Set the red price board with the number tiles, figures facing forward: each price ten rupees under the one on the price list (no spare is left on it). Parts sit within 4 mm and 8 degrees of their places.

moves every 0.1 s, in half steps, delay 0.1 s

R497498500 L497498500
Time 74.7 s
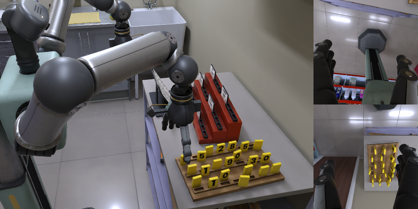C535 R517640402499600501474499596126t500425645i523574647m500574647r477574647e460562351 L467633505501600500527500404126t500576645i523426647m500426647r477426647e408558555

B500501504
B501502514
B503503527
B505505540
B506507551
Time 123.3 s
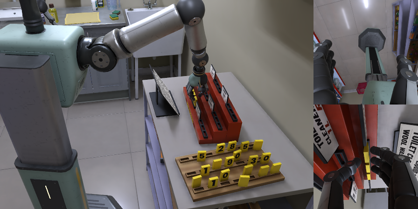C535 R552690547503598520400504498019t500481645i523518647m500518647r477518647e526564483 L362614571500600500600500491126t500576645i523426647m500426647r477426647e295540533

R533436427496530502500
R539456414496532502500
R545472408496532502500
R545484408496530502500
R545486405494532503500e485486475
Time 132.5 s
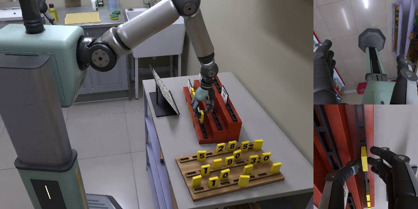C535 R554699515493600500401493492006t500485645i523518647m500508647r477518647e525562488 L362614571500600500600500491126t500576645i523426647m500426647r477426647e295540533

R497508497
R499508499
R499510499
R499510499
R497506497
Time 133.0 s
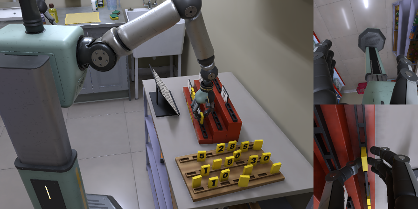C535 R554703515493600500401493492006t500485645i523518647m500508647r477518647e526564488 L362614571500600500600500491126t500576645i523426647m500426647r477426647e295540533

hold
hold
hold
Rt500498500m500502500
Rt500494500m500509499
Rt500491500m500508499
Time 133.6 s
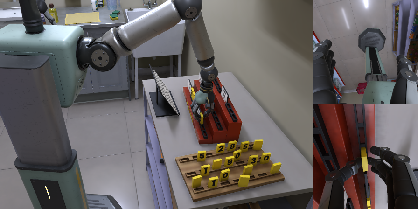C535 R554703515494600500401494492008t500484645i523518647m500510647r477518647e526564488 L362614571500600500600500491126t500576645i523426647m500426647r477426647e295540533

Rt500493500m500508499
Rt500499500m500505500
Rt500502500m500502501
Rt500503500m500500501
hold
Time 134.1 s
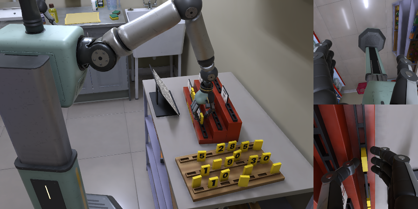C535 R554703515494600500401494492022t500479645i523518647m500519646r477518647e526565488 L362614571500600500600500491126t500576645i523426647m500426647r477426647e295540533

hold
hold
R498480496
R501462490500502500500
R509446467500512500500
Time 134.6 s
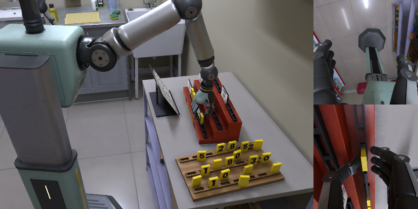C535 R554700514494600500401494492020t500481645i523518647m500518647r477518647e524561487 L362614571500600500600500491126t500576645i523426647m500426647r477426647e295540533

R518440443500524497500
R525454420500534497500
R531474406500538500500
R533488400500538500500
R530496400500538497500
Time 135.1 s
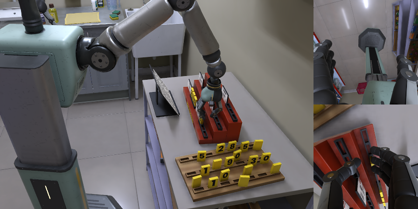C535 R561689495495600501402495519020t500481645i523518647m500518647r477518647e519555476 L362614571500600500600500491126t500576645i523426647m500426647r477426647e295540533

R522500397500540497500
R512500393499540499500
R499500392499538499500e494504465
R489502394499538499500
R478504395497538497500
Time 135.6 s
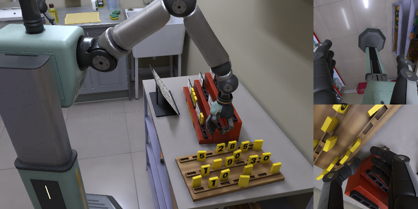C535 R565690467497600502416496553020t500481645i523518647m500518647r477518647e517556465 L362614571500600500600500491126t500576645i523426647m500426647r477426647e295540533

R464504398497538497500
R453504404499540499500
R441506407499540499500
R439506413499538499500
R432510415499538499500
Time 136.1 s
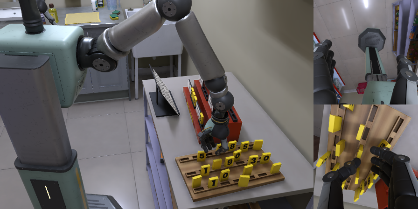C535 R553692440499600501441498581020t500481645i523518647m500518647r477518647e511554452 L362614571500600500600500491126t500576645i523426647m500426647r477426647e295540534

R435514420499536499500e489502479
R441516429497534500500e498508487
R459518451497522500500e499512483
R476518473500508500500
R488510486
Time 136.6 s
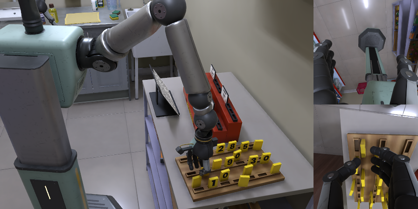C535 R539696423500600500466500594020t500481645i523518647m500518647r477518647e509557446 L362614571500600500600500491126t500576645i523426647m500426647r477426647e295540534

R496502496
hold
R497498500
R497502500
R499516501
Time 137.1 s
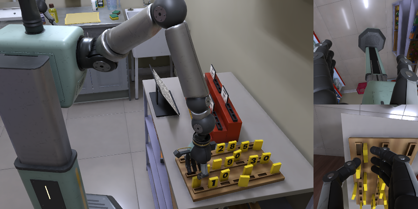C535 R538697422500600500466500594020t500481645i523518647m500518647r477518647e509557445 L362614571500600500600500491126t500576645i523426647m500426647r477426647e295540533

R501530501501502501500
R500534500
R500530500
R497518500
hold
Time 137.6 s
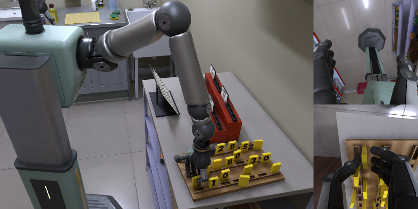C535 R539705422499600501467499594020t500481645i523518647m500518647r477518647e513563443 L362614571500600501600500491126t500576645i523426647m500426647r477426647e295540533

R497498500
hold
hold
hold
Rt500505501m500490500
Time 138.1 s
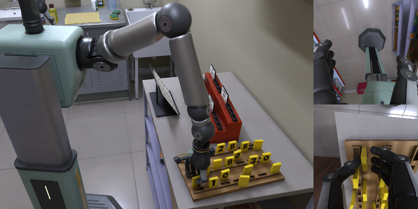C535 R539705422499600501467499594020t500481645i523518647m500518647r477518647e513564443 L362614571500600501600500491126t500576645i523426647m500426647r477426647e295540533

hold
Rt500504500
hold
Rt500502499m500496499
Rt500503499m500495499
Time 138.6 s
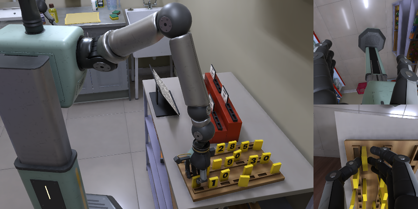C535 R539705422499600501467499594008t500484645i523518647m500510647r477518647e513564443 L362614571500600500600500491126t500576645i523426647m500426647r477426647e295540533

Rm500493498
Rt500504499m500492497
Rt500505498m500492496
Rm500491495
hold
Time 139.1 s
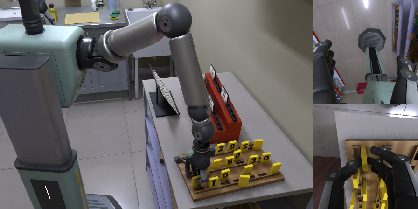C535 R539705422499600501467499594006t500485645i523518647m500508647r477518647e513564443 L362614571500600500600500491126t500576645i523426647m500426647r477426647e295540533

hold
R499480499
R501458501500498500500
R507432510500488500500
R516414523500474500500e488442563
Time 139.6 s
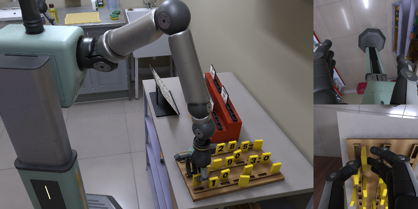C535 R539699423499600501465499594006t500485645i523518647m500508646r477518647e510557447 L362614571500600501600500491126t500576645i523426647m500426647r477426647e295540533

R531418540500466500500
R546432559500462500500
R559452574503462500500
R562474580503462500500
R561486587500460500500
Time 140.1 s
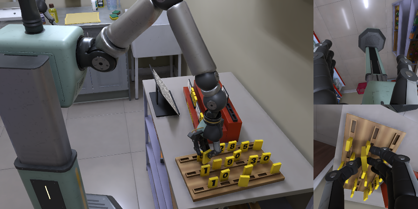C535 R551681438499600501436499577006t500485645i523518647m500508646r477518647e510548463 L362614571500600500600500491126t500576645i523426647m500426647r477426647e295540534

R551492589500462500500
R536494596501462499500
R525494602501462499500
R508494606503462500500
R495496605501462501500
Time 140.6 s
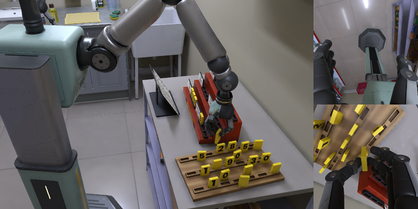C535 R563680465499600500412499548006t500485645i523518647m500508646r477518647e513547476 L362614571500600501600500491126t500576645i523426647m500426647r477426647e295540533

R483498604500462500500
R474502601501462499500
R471514599503462500500
R471532593501462501500
R477556572500462500500
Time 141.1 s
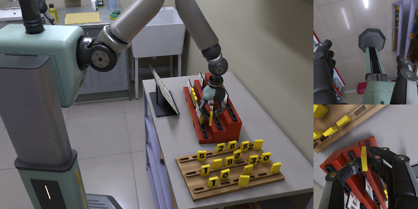C535 R557683494498600500401498513006t500485645i523518647m500508646r477518647e513547489 L362614571500600501600500491126t500576645i523426647m500426647r477426647e295540533

R483570550501466499500
R490562526501478499500
R496542507500490500500e523532516
R497520500
hold
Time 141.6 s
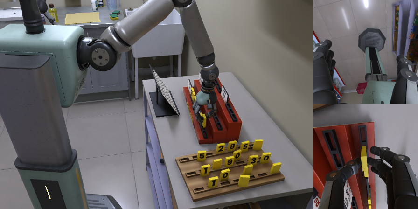C535 R555698503498600499400498492006t500485645i523518647m500508646r477518647e520557495 L363614571500600501600500491126t500576645i523426647m500426647r477426647e295540533

hold
hold
hold
R499500499
R497502500500500503500
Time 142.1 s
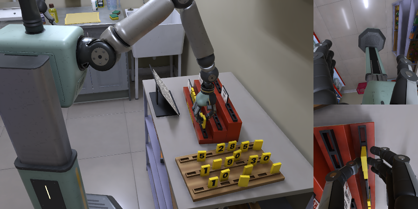C535 R554698504498600500400498492006t500485645i523518647m500508646r477518647e520557494 L362614571500600500600500491126t500576645i523426647m500426647r477426647e295540533

R497504500
R499504499
R499506499
R497508497
R497508497
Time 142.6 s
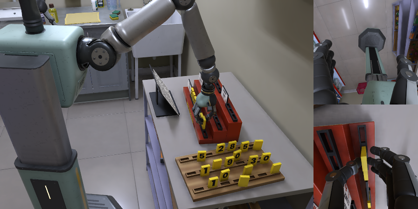C535 R554700504497600500400497492006t500485645i523518647m500508646r477518647e522559494 L362614571500600500600500491126t500576645i523426647m500426647r477426647e295540533

R499508499
R497510500
R496508499
R497504497
hold
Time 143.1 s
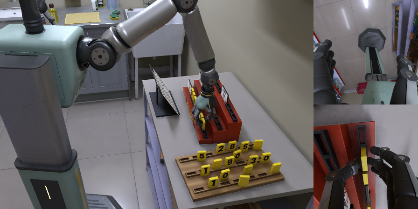C535 R554703504497600500400497492006t500485645i523518647m500508646r477518647e523560494 L362614571500600500600500491126t500576645i523426647m500426647r477426647e295540533

hold
Rt500494500m500510500
R499498499t500489500m500508499
Rt500486500m500508499
Rt500495500m500508500
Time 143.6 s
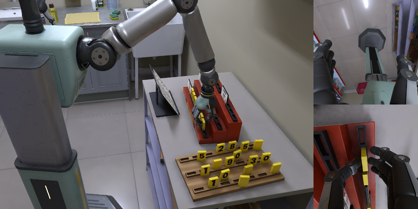C535 R554703504497600500400497492018t500479645i523518647m500514645r477518647e523561494 L362614571500600500600500491126t500576645i523426647m500426647r477426647e295540533

Rt500502500m500504501
Rt500508500m500501501
Rt500507500
Rt500503500
hold
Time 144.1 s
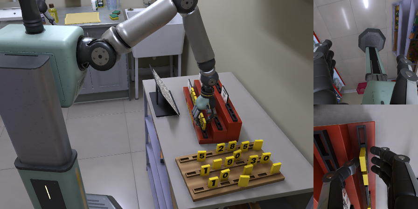C535 R554703504497600500400497492020t500481645i523518647m500519646r477518647e523561494 L362614571500600500600500491126t500576645i523426647m500426647r477426647e295540533

Rt500499500
hold
hold
R498482496
R500464492500496500500
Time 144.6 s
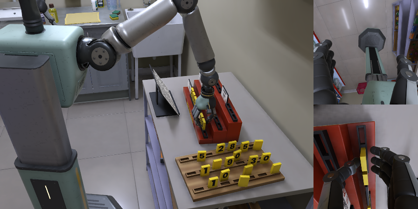C535 R554703504497600500400496492020t500481645i523518647m500518646r477518647e523560494 L362614571500600500600500491126t500576645i523426647m500426647r477426647e295540533

R505448477499478499500
R511444459499458499500
R519454441501442499500
R523470428501434499500e492490509
R527484424500430500500
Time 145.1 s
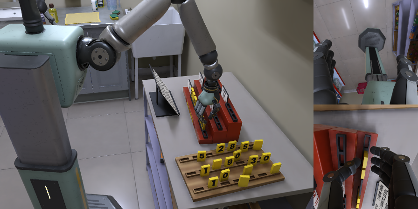C535 R558690494498600499409498458020t500481645i523518647m500518646r477518647e517552495 L362614571500600500600500491126t500576645i523426647m500426647r477426647e295540533

R527492421500428500500
R527500421500430500500
R527502421500430500500
R525504420501428499500
R524506421501430499500
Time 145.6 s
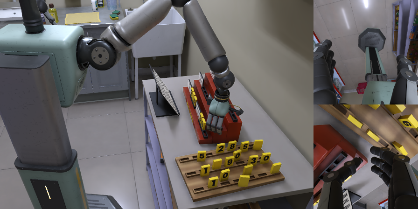C535 R566690472499600499456498410020t500481645i523518647m500518646r477518647e522558494 L362614571500600500600500491126t500576645i523426647m500426647r477426647e295540533

R525510420500430500500
R527514421500430500500
R526516428501434499500
R520518437501440499500
R514520456500464500500
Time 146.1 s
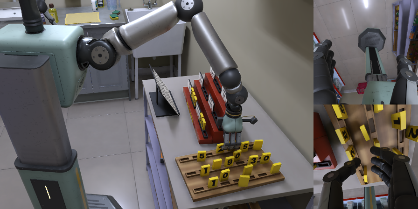C535 R573694452500600500518500402020t500481645i523518647m500518646r477518647e529571488 L362614571500600500600500491126t500576645i523426647m500426647r477426647e295540534

R507518471500484500500
R501510487
hold
hold
hold
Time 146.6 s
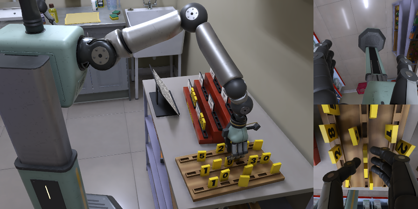C535 R575697447500600500531500405020t500481645i523518647m500518646r477518647e531575486 L362614571500600500600500491126t500576645i523426647m500426647r477426647e295540534

R496506496500504500500
R493516496501508499500
R494526497
R497530497
R499528499
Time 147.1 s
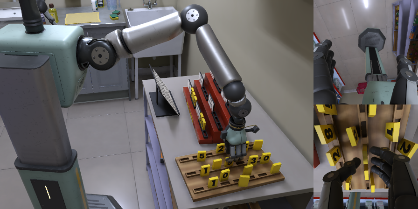C535 R574701446500600501527501404020t500481645i523518647m500518646r477518647e533578485 L362614571500600500600500491126t500576645i523426647m500426647r477426647e295540534

R499520501
R497510500
hold
hold
hold
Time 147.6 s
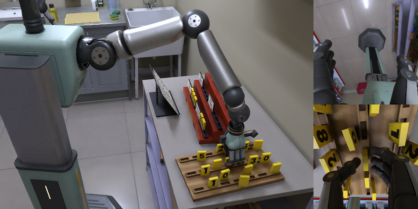C535 R574705447501600501527501404020t500481645i523518647m500518646r477518647e533580484 L362614571500600500600500491126t500576645i523426647m500426647r477426647e295540534

hold
Rt500505500m500491501
hold
Rm500491500
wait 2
Rt500502500m500495498
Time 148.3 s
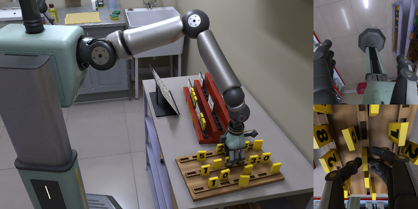C535 R574705447501600501527500404008t500484645i523518647m500510647r477518647e533580484 L362614571500600500600500491126t500576645i523426647m500426647r477426647e295540534

Rt500503500m500493498
Rt500504499m500492497
Rt500505499m500491497
Rt500505498m500491496
Rt500506497m500491495
hold
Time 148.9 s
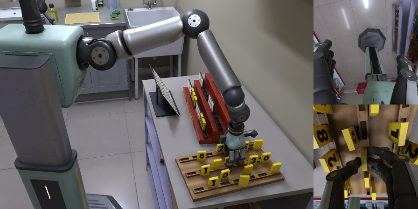C535 R574705447501600501527500404006t500485645i523518647m500508647r477518647e533580484 L362614571500600500600500491126t500576645i523426647m500426647r477426647e295540534

R497496497
R499482499
R497464500500504500500
R493442507500520500500
R489426515500540500500
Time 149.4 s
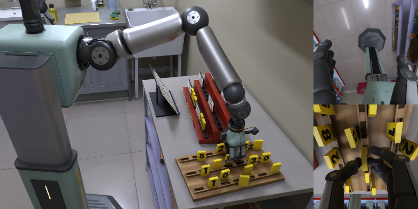C535 R574698447501600500521500402006t500485645i523518647m500509646r477518647e531574486 L362614571500600500600500491126t500576645i523426647m500426647r477426647e295540534

R484420529500556500500
R478426545500566500500
R473440562500570500500
R467460573500570500500
R463474581500572503500e460454528
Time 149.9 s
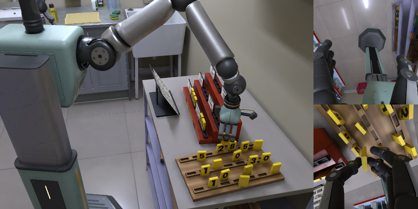C535 R568681462501600499461500408006t500485645i523518647m500509646r477518647e519555492 L362614571500600501600500491126t500576645i523426647m500426647r477426647e295540534

R462486582500570503500
R465498582500568500500
R466508580500570500500
R466524575501570501500
R468540566501568501500
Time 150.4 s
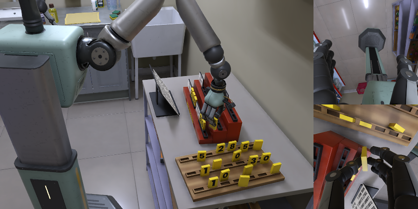C535 R559683484499600499413499452006t500485645i523518647m500509646r477518647e513548495 L362614571500600500600500491126t500576645i523426647m500426647r477426647e295540533

R478556550501566501500e525526496
R486564530501558501500
R492552514500534500500
R496536504500514500500
R496516499
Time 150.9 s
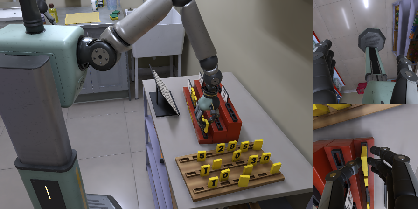C535 R556697493497600500400497492006t500485645i523518647m500509646r477518647e520556494 L362614571500600500600500491126t500576645i523426647m500426647r477426647e295540533

R496502499
hold
hold
R500498497501500499500
R500500497500500497500
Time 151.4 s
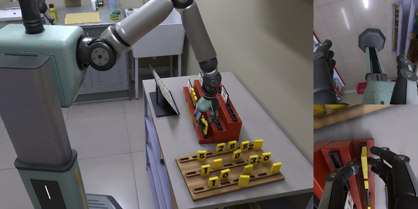C535 R555698493498600500400498492006t500485645i523518647m500509646r477518647e520557493 L362614571500600500600500491126t500576645i523426647m500426647r477426647e295540533

R500502500500498497500
R499502501500498497500
R497504500
R497506497
R498506496
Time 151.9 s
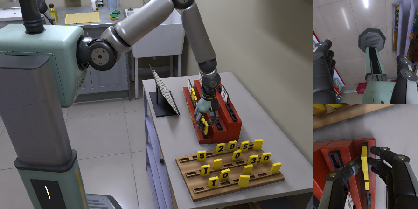C535 R556699493500600500400499491006t500485645i523518647m500509646r477518647e521557494 L362614571500600500600500491126t500576645i523426647m500426647r477426647e295540533

R500506497
R499506499
R497506500
R499506499
R497506497
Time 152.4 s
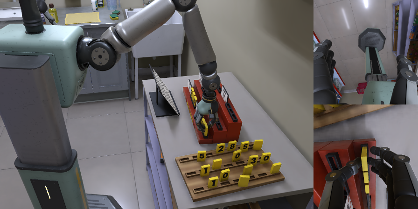C535 R556702493500600500400500491006t500485645i523518647m500509646r477518647e522559494 L362614571500600500600500491126t500576645i523426647m500426647r477426647e295540533

R497506497
R499504499
R499500499
hold
hold
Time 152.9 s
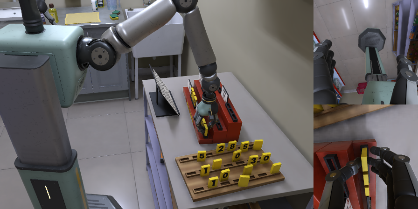C535 R556703493500600500400500491006t500485645i523518647m500509646r477518647e523560493 L362614571500600500600500491126t500576645i523426647m500426647r477426647e295540533

R499498499
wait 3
Rt500495500m500510500
Rt500492500m500508499
Rt500490500m500508499
Rt500496500m500507500
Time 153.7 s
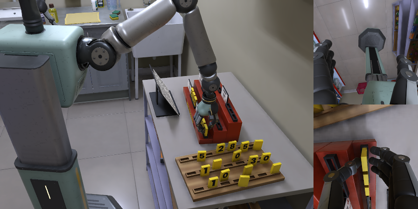C535 R556703493500600500400500491019t500479645i523518647m500516645r477518647e523560493 L362614571500600500600500491126t500576645i523426647m500426647r477426647e295540533

Rt500501500m500503501
Rm500501501
Rm500499501
hold
hold
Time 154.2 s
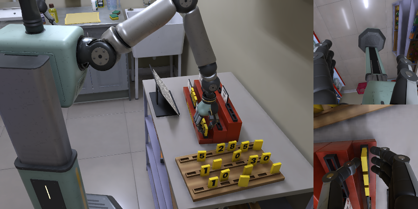C535 R556703493500600500400500491021t500480645i523518647m500519647r477518647e523560493 L362614571500600500600500491126t500576645i523426647m500426647r477426647e295540533

R498482496
R500464492500496500500
R503450476500480500500
R508446456500462500500
R515456437500446500500
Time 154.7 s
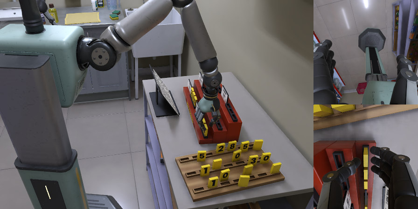C535 R557693488500600499403500476020t500480645i523518647m500518647r477518647e518554494 L362614571500600500600500491126t500576645i523426647m500426647r477426647e295540533

R520470426500436500500
R522482417500430500500
R520492414500430500500
R512498413500430500500
R500502415500430500500e523530496
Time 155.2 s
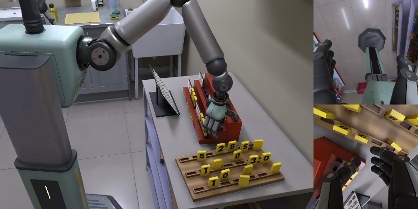C535 R562689466500600500437500422020t500480645i523518647m500518647r477518647e521556492 L362614571500600500600500491126t500576645i523426647m500426647r477426647e295540533

R481506417500432500500
R467508421500432500500
R459510424500430500500
R453514427500432500500
R457518432500436500500
